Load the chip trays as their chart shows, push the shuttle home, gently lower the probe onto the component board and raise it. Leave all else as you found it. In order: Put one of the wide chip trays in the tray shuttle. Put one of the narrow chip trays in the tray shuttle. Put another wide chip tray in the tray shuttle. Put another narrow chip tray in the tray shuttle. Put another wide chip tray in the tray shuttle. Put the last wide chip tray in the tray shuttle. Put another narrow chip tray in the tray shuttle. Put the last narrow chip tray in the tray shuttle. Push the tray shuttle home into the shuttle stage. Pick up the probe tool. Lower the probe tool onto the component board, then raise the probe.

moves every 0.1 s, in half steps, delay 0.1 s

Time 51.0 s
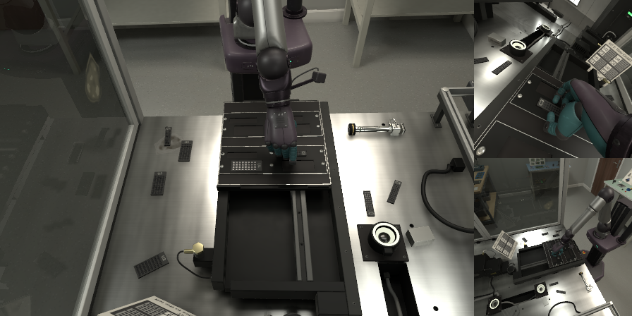C551 R522693407516599499497500400012t518527607i518564608m506545563r490543556l478541551e502579495

R491470497t500501500i500501500m500499502r500499502l500499501
R479462488499498503500t500502500m500499506r500498504l500499503
R454464469500490506500r500497505
R428470448500484513500i499500499m500500506r500499506l501499505
R400480428499474517500m500500505l501499504
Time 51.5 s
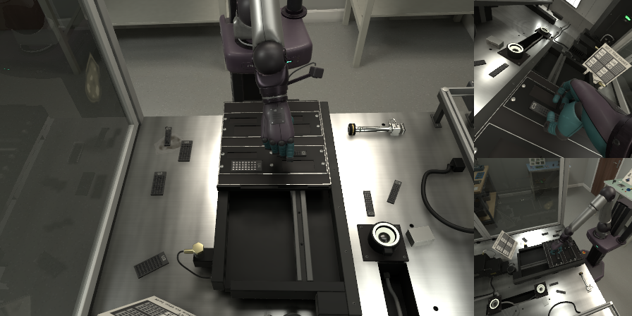C551 R518687404514599500499500400010t518529607i518565608m506544569r490540561l478540554e502578497

R384488416497466524500m500500504r500501503l500500503
R376492411496460527500r500500502l500500502
R371496410493456530500m500500501l500500502
R371496408491456530500r500499501
R369498409491456530500
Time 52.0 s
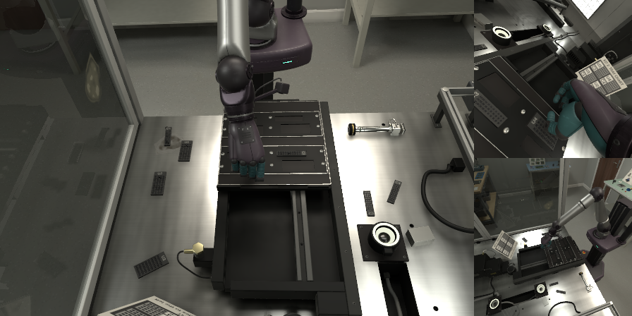C551 R495686387498600499523500403010t518529607i518565608m506543574r490541565l478539559e489583488

R369498409490460527500r500500501
R369500409489464523500
R369500409490476516500
R369502409495486510500
R369508409497494505500
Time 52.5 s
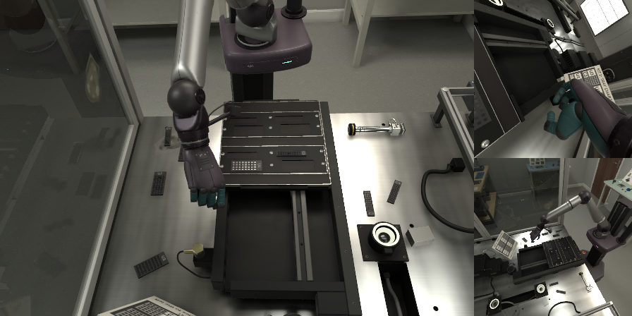C551 R469686369483598491546500411010t518529607i518565608m506543574r490540566l478539559e472595477

R369518409
R374536413
R383554419
R402572433
R424586449
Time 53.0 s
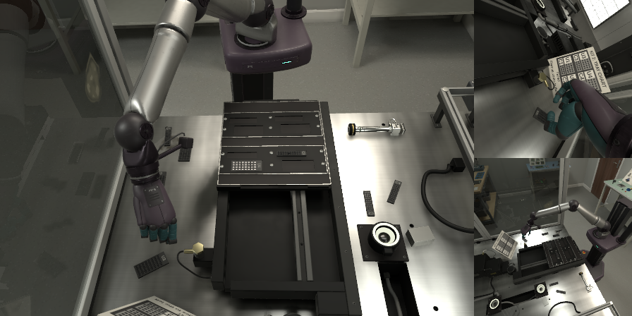C551 R445692351482598491548501412010t518529607i518565608m506543574r490540566l478539559e462616463

R449588466
R470584480
R487570492
R495554497
R500534500
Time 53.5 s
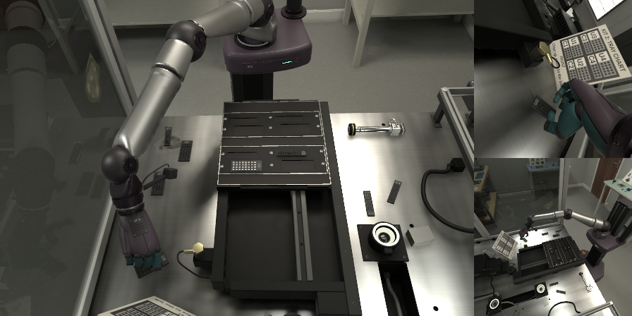C551 R436707345482598491548500412010t518529607i518565608m506543574r490540566l478539559e458638454

R501518502
hold
hold
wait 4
R503496503
hold
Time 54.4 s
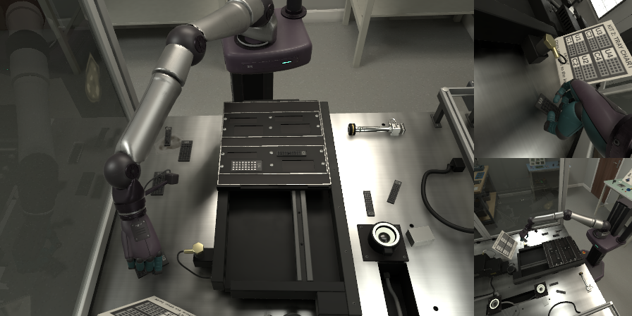C551 R436711345482598490548500412010t518529607i518565608m506543574r490540566l478539559e458640454

R503496503
hold
hold
R503476503500502500500t499491501i499509500
R506452504499504498500t497488501i498512500
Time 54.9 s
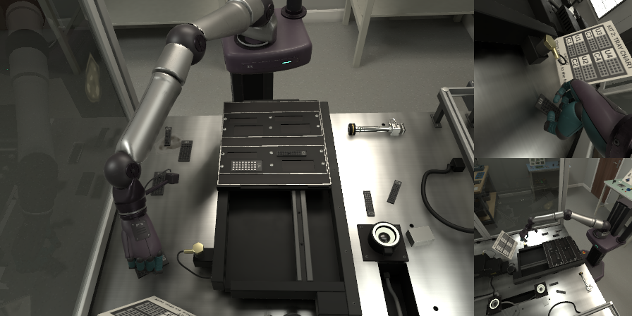C551 R436711345482598490548500412010t518529607i517565608m506543574r490540566l478539559e458640454

R515418512501510497500i499510500
R531398523502518493500t499495499
R557394544505528490500
R582402563506534485500
R603422582506540485500
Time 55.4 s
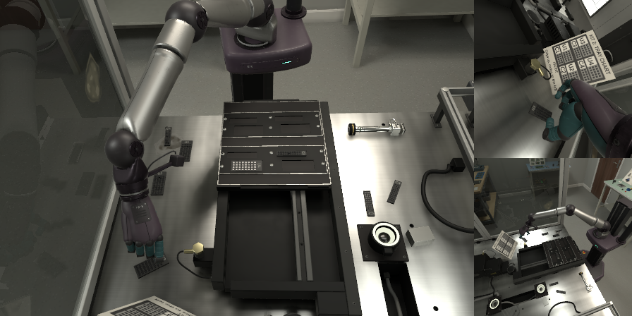C551 R441696348485599493538500408028t516517607i516577608m506543574r490540566l478539559e460627457

R615444593505544484500
R623466598505546484500
R626482601504544482500
R626490601503540484500
R627496603502534487500
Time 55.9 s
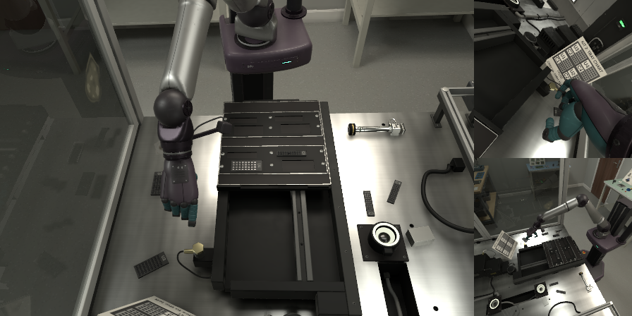C551 R464686366495600499510500401028t516517607i516577608m506543574r490540566l478539559e475598471

R629498603501522491500
R629498603500512494500
R628498601
R626500601
R626502600
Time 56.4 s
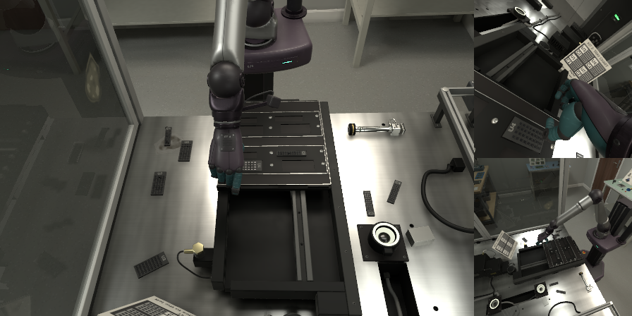C551 R487686384500600499497499400028t516517607i516577608m506543574r490540566l478539559e492584484

R623502598
R614502591
R603504582
R588508570
R572510558
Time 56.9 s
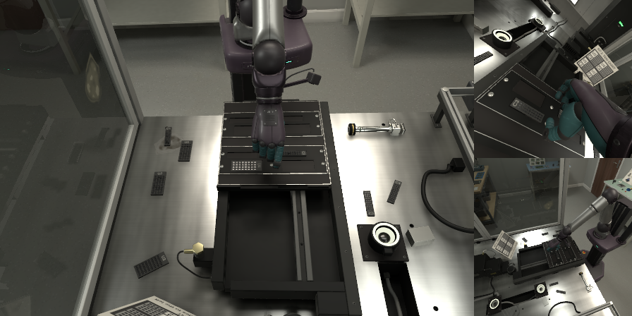C551 R511687402500600499497499400028t516517607i516577608m506543574r490540566l478539559e508578497

R552516542
R533518529
hold
R507508508
R501502504
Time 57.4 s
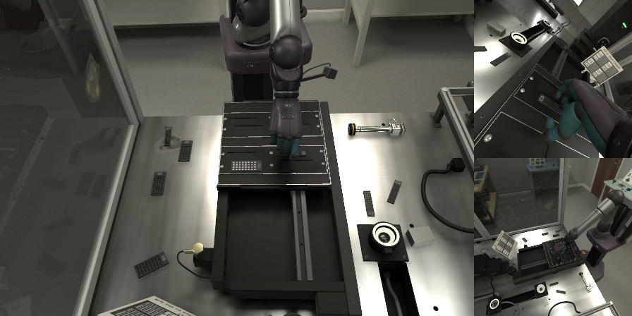C551 R521690410500600500497500400028t516517607i516577608m506543574r490540566l478539559e516577502

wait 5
R496500501
hold
hold
hold
R497500503
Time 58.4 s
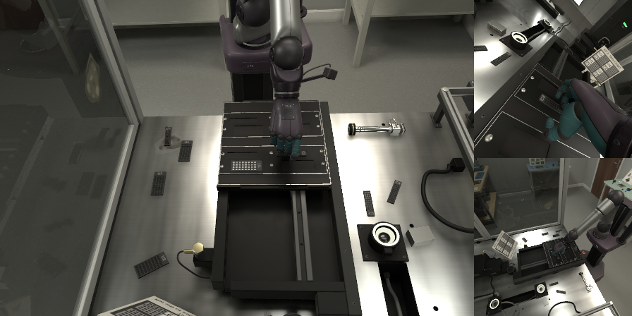C551 R522690410500600500497500400028t516517607i516577608m506543574r490540566l478539559e516578501

R497504503
R495508504
R496510506
R496512506
R498510507
R498506507
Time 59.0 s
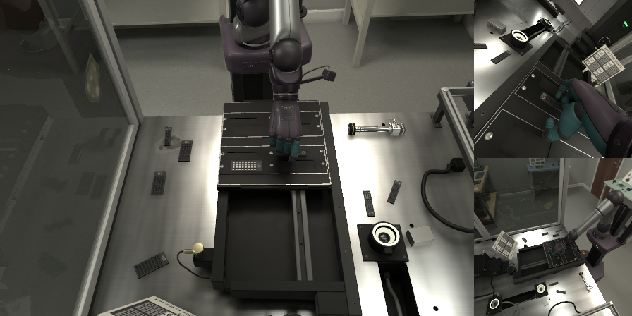C551 R521692410500600500497500400028t516517607i516577608m506543574r490540566l478539559e516578501

R499504509
R499500509
R499500509
R499500509
hold
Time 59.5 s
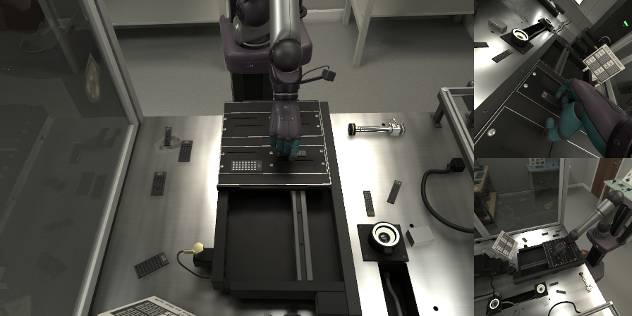C551 R521693412500600500497500400028t516517607i516577607m506543574r490540566l478539559e516578501

hold
R499498503
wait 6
Ri499498500
R498498501
R498488501
R496476501i500498499
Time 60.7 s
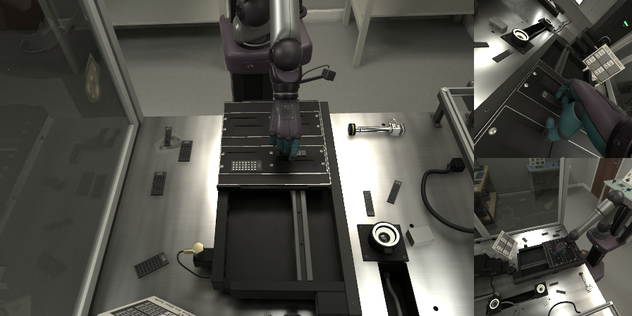C551 R521693412500600500497500400029t516517607i516578608m506543574r490540566l478539559e517578501

R488464496
R479460486498498501500
R453466467499492503500i500501500
R430474447500484506500
R407482428499476509500e424510449
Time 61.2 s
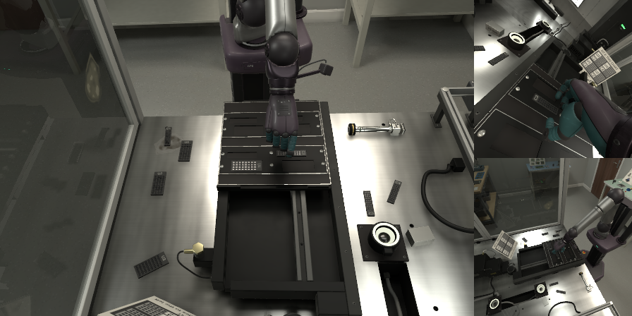C551 R519687410500600499499499400028t516517607i516576607m506543574r490540566l478539559e513577503

R393488418499470511500
R384492412498464513500
R381494409497460516500
R377494408495458516500
R377496408494458515500
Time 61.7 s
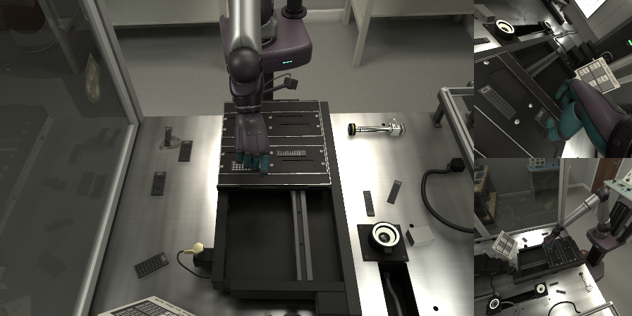C551 R497685392491600498521500402028t516517607i516577607m506543574r490540566l478539559e496580492

R377498408492460515500
R377498410494464513500
R379498409493472511500
R379498409496480506500
R379502407497488503500
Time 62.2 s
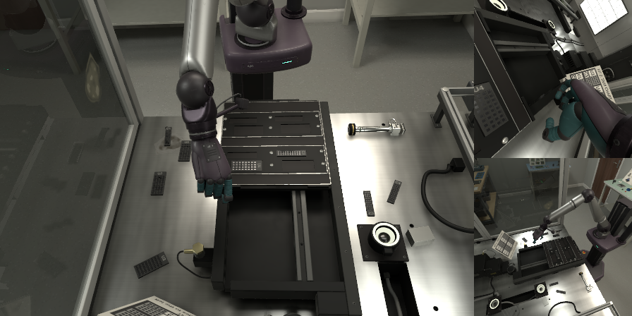C551 R473685374483598492544500410028t516517607i516577607m506543574r490540566l478539559e475591480

R379508407
R379518409
R383528413
R391546418
R401562425
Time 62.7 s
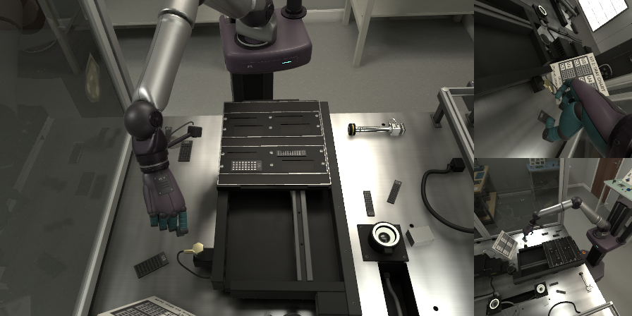C551 R449688355483598491548500412028t516517607i516577607m506543574r490540566l478539559e463609467

R424576441
R444584458
R467582475
R481574487
R492560494
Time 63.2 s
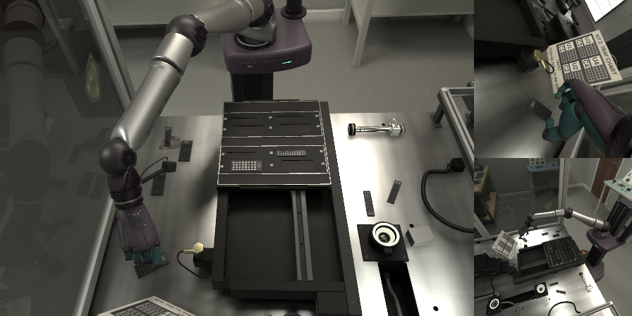C551 R436703345483598491548500412028t516517607i516577607m506543574r490540566l478539559e459635455

R497546499
R500528500
hold
hold
hold
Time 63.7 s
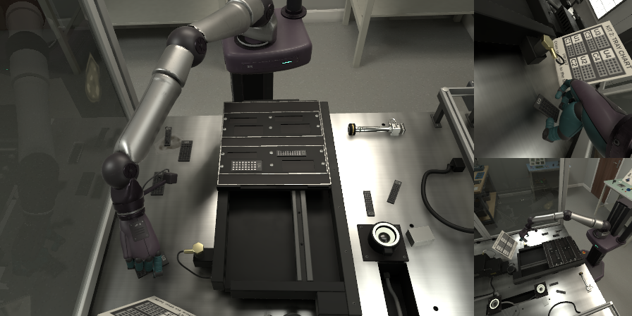C551 R435711344482598490548500412028t516517607i516577607m506543574r490540566l478539559e458641453

hold
hold
hold
R503496503
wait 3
R503498501
R503502501
R503506503
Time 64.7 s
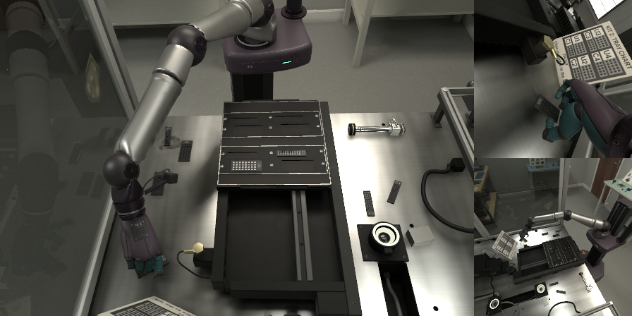C551 R436711344482598490548500412028t516517607i516577607m506543574r490540566l478539559e458641453

R503508503
R503510503
R501510504
R503512503
R501512504
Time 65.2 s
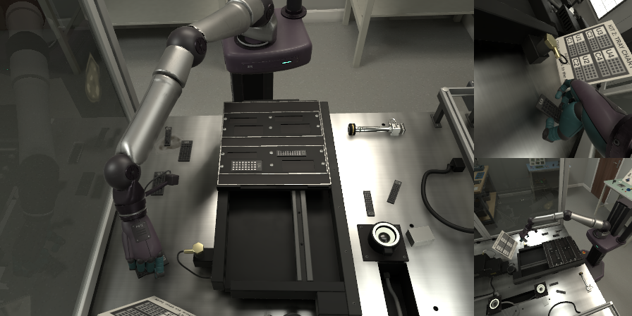C551 R436712344482598490548500412028t516517607i516577607m506543574r490540566l478539559e458641453

R501512502
R501510502
R501508502
R503506503
R503506503
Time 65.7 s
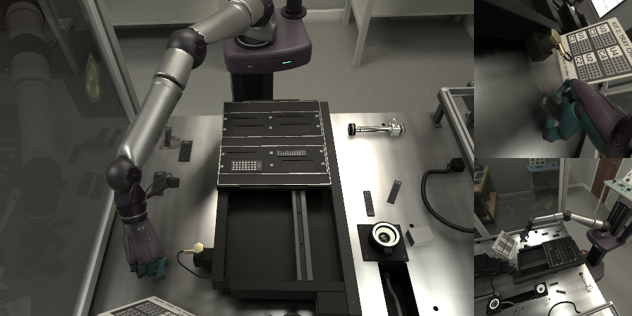C551 R436715344482598490548500412028t516517607i516577607m506543574r490540566l478539559e458643453

R501506504
R501508502
R501498502
Ri500501501
Rt500499500
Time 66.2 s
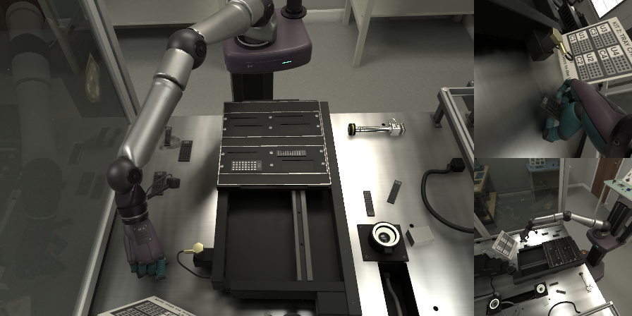C551 R436715344482598490548499412028t516517607i516577607m506543574r490540566l478539559e458643453

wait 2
Ri499501501
Rt500502500i500498501
Rt501505500i501495501
hold
R501500504t501504500i501495500
Rt500503500i500495500
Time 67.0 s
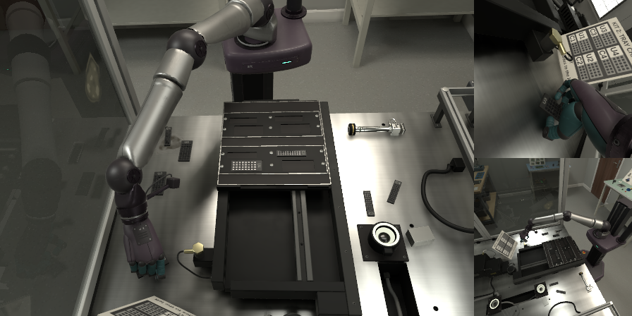C551 R436715344482598490548499412023t517520607i517573608m506543574r490540566l478539559e458643453

Ri500495500
Ri500495500
Rt501503499i501495500
Rt500500499i500499500
Rt500503499i500498499m500500499r500500499l501500499
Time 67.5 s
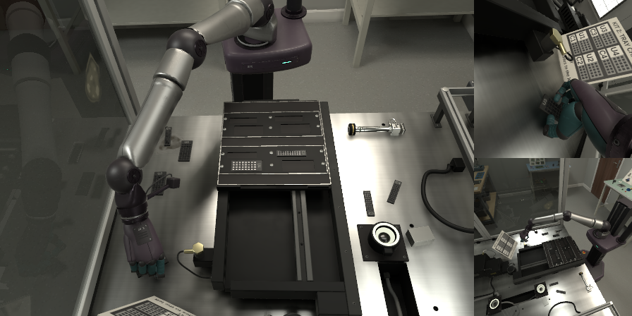C551 R436715344482598490548500412018t517523607i517567608m506543574r490540566l478539559e458643453

Rm500500497r500500497l501500498
R501502502t500504499i501496499l500500497
Rt500504499i501494499m500500497r500500497
R503502501i501494498m500500497r500500497l500500498
Rt500505498i501493497m500500497r500500497l501501498
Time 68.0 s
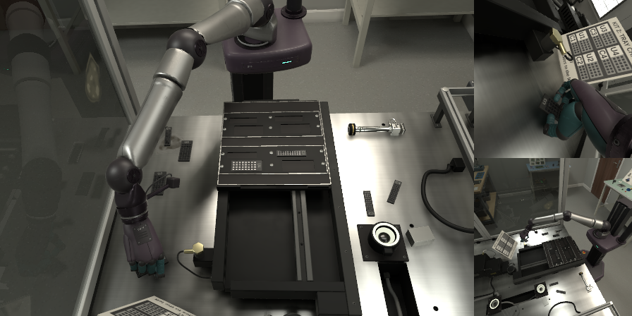C551 R436715345482598490548500412016t517524607i517568608m506543571r490540563l479539557e458643453

R503500501
Rt500506498i501492497m500500497r500500497l500501498
hold
Rt500507498m500500497r500501498l500500498
hold
Rm500501498r499501498l500501498
R501500502498500501500
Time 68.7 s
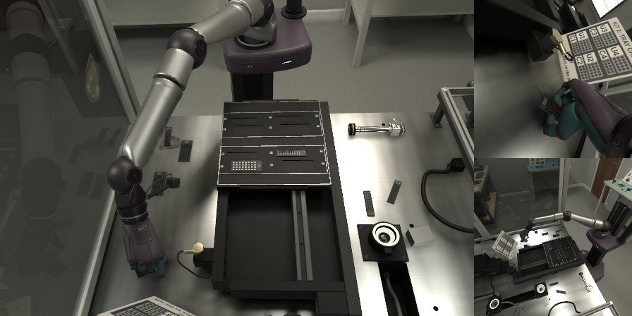C551 R436715344482598490548500412016t517524607i517568608m507544565r490541558l479541553e458643453

hold
Rm500501499r500502499
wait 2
R501498502
R501494502
R503478501
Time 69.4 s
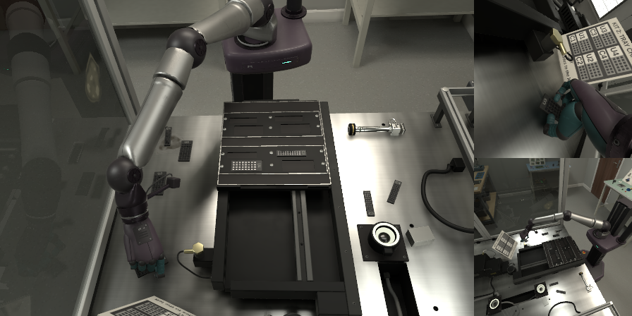C551 R436715344482598490548499412017t517524607i517568608m506545563r490543556l478542551e458642453

R503456503499502498500t500505498
R511422509501504497500t500503498i501495498
R525396517501508497500t500502498m500499501r500500501
R550382530501512497500m500499502r500499501l501500501
R576386546501516497500t500502499r500499502
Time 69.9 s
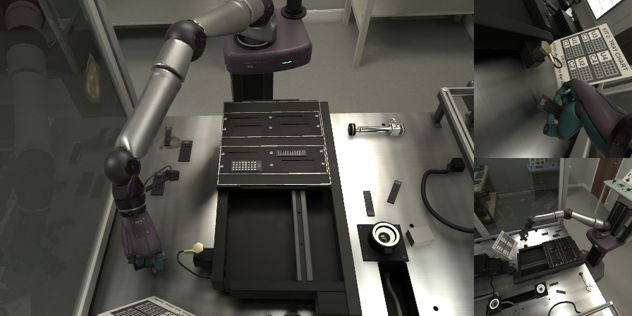C551 R437706345483598490546499411017t517524607i517568608m506545563r490543556l478542551e459636455

R600404562503520495500m500500502l500499501
R617426573503522495500t500503499m500500501
R628450580503524495500t500504498i501494498m500500499r500501499
R635470584503524495500t500505498l500501499
R638484587504524492500i501493497r500501498
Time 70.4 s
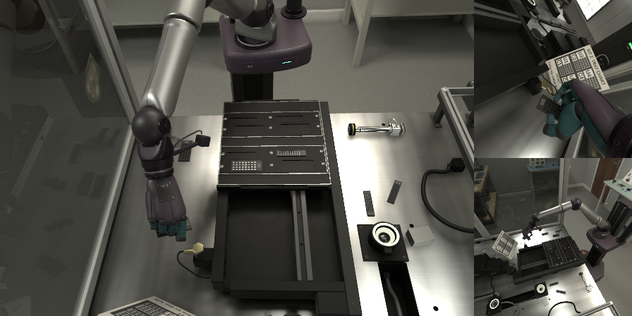C551 R453689354484598493536499407017t517524607i517567608m506544565r490542558l478541552e468607466

R638492587504526492500t499506497i501492496m500501499
R638496587502526493500
R638498587503526495500t500507497
R638500587503524495500
R636498586502524493500
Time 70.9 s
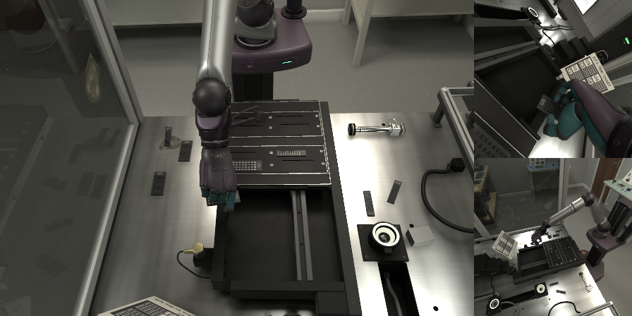C551 R483687372488599497518499402017t517524607i517567608m506545563r490543556l478542551e488590476

R633500584500522494500
R630500581500520494500
R623502577501518496500
R609504569501514496500
R593506560501512497500t499506498i501492497
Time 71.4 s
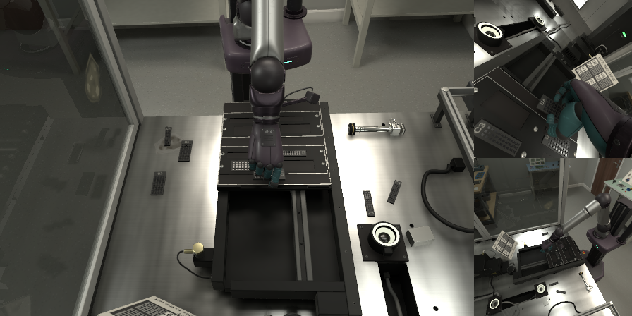C551 R509687388492600499503499400017t517524607i517567608m506545563r490543556l478542551e511583487

R577510548t499505498i501493497m500500499
R556514536t499503498i501495498
R537518523500502500500t500502498i501496498m500499501r500500501
R518516515m500499502r500499501l501499501
Rr500499501
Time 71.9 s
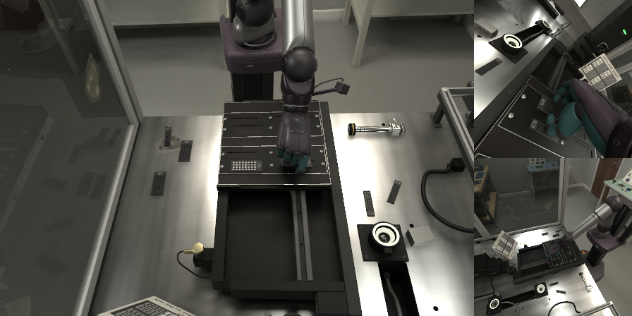C551 R524689397493600500498499400017t517524607i517568608m506545563r490543556l478542551e524582494

hold
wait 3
R498500501
R496500499
hold
hold
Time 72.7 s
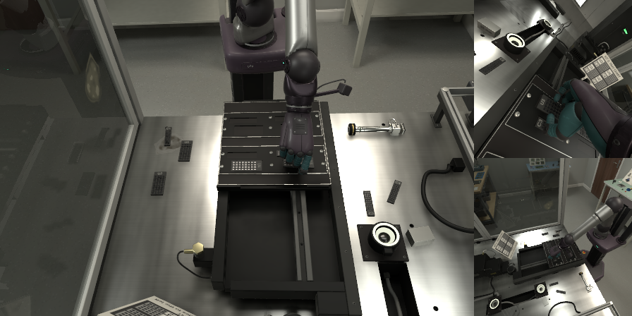C551 R525691398493600500498500400017t517524607i518568608m506544564r490542557l478541552e525583494

hold
hold
R498500501500500494500
R497502499501502489500
R497504499501502485500
R497504499501502483500
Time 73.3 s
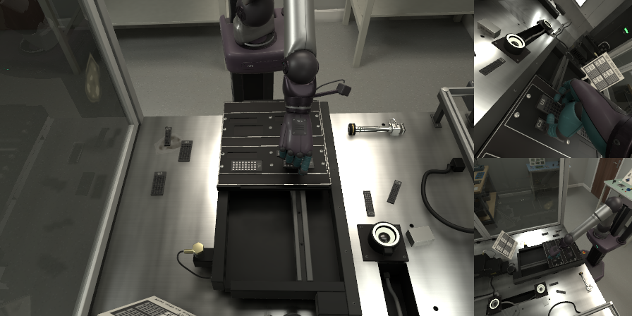C551 R525691398495600500497500400017t517524607i518568608m506544564r490542557l478541552e524582493

R497504499
R498504501
R498504501
R498504501
hold
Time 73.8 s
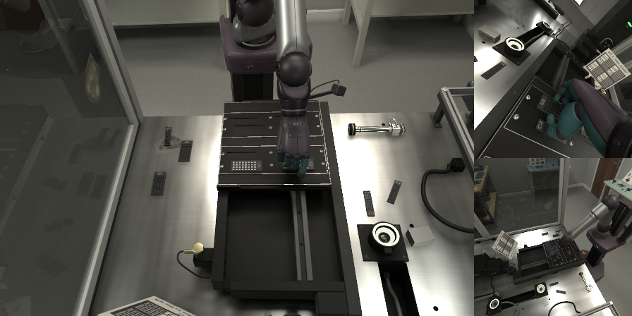C551 R525692397502600500497500400017t517524607i518568608m506544564r490542557l478541552e519582491

hold
R499500503
hold
hold
hold
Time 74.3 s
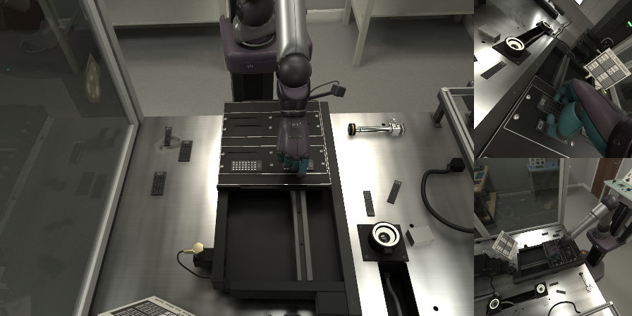C551 R525693397502600500497500400017t517524607i518568608m506544564r490542557l478541552e518582491

Rt499501499i500496499m500500501r500500501l500500501
Ri500499500r500500501l500500501
Rt500499500i500501500m500500499r500500499l500500499
Rt500497500i500503500m500500499r500500499l500500499
hold
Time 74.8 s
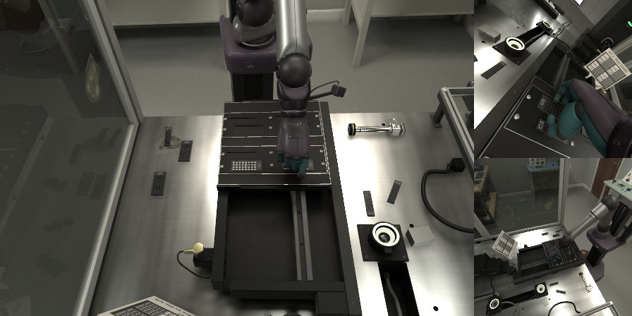C551 R525693397502600500497500400017t517524607i517568608m506544564r490542557l478541552e519582491

Ri500503500m500499504r500500502l501499503
R498496501m500499505l501499504
R498486501
R497476503m500500502r500500502
R488464508500502500500t500501500m500500503l500500502
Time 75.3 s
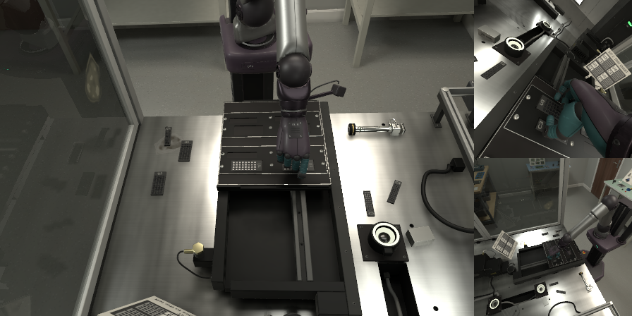C551 R525692397502600500497500400021t517521607i517572608m506543569r490542559l479540555e518582491

R472460516500506500500m500500504r500500502l500499502
R441464532500514500500m500500504r500500502l500499502
R413474548500524500500l500500502
R386484563500536500500r499500502
R370490571500546500500l501500501
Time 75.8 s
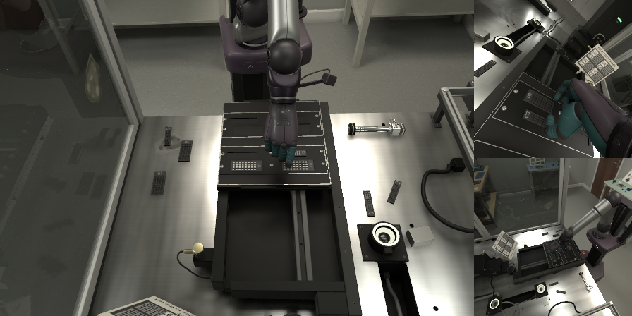C551 R516686402502600500489500401020t517522607i517572608m506543574r490542563l478539558e516579498

R360494574500554500500i499500500r500500502
R357496577501560502500
R355498578501566502500r500499501
R355498578501570502500r500499501
R357498577501572502500
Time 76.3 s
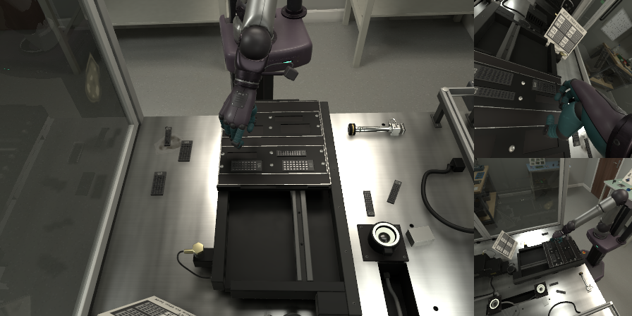C551 R490685416502600499453500412020t517522607i517572608m506543574r490541565l479539559e518576507

R359498576501572502500r500499501
R359500576501572502500
R357504577501572502500
R356512575501572502500
R358522574503570501500
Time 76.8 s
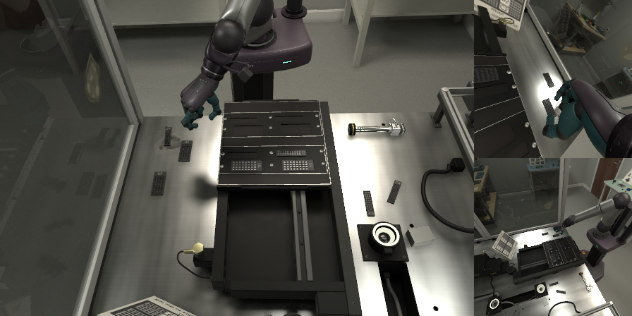C551 R462685431501600499417500444020t517522607i517572608m506543574r490540566l479539559e524578505

R366540572503564501500
R375558567503558501500
R399578557501550502500
R421590543501542502500
R451590529501532502500
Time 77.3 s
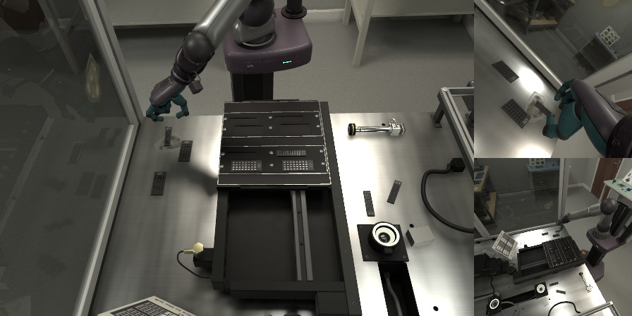C551 R438695443501600499402500482020t517522607i517572608m506543574r490540566l479539559e523585488

R472584518501524502500
R487568511500516500500
R496552506
R497532503
hold
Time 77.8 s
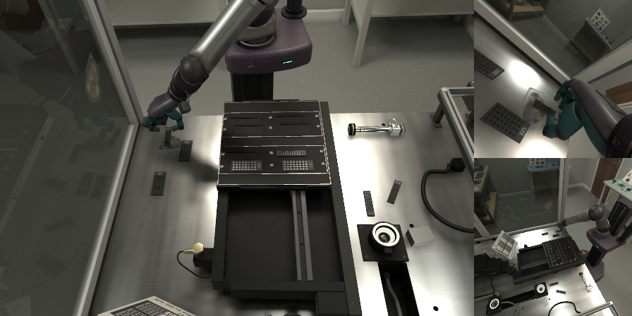C551 R433710446500600500400500496020t517522607i517572608m506543574r490540566l479539559e520595471

hold
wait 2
R501500502i500499500
R500504500t500503499i501497499r500500499
R502506499t500500499i500499500r500500501
R501510497t500503499i500497499r500500499
